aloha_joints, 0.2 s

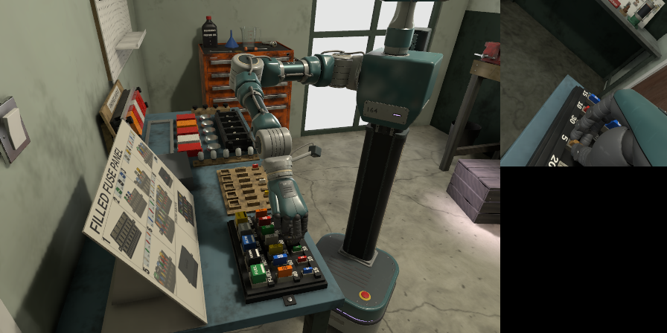R joints 96 35 -109 89 94 -33 0, 618 -15 48, 5 6 -100, 61 79 8, 0, tips 15 38 124, 24 54 125, 7 53 125, -10 43 56, -22 42 51. Torso joints 642. Camera 1115 226 556, -70 -51 -51, -59 81 0
[1.667, 0.617, -1.908, 1.555, 1.641, -0.568, 0.008, 0.00, 0.015, 0.038, 0.124, 0.024, 0.054, 0.125, 0.007, 0.053, 0.125, -0.010, 0.043, 0.056, -0.022, 0.042, 0.051, 0.642]

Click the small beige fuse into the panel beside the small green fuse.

[1.667, 0.616, -1.908, 1.555, 1.640, -0.568, 0.009, 0.00, 0.015, 0.040, 0.123, 0.023, 0.053, 0.125, 0.007, 0.052, 0.125, -0.010, 0.042, 0.056, -0.022, 0.042, 0.051, 0.642]
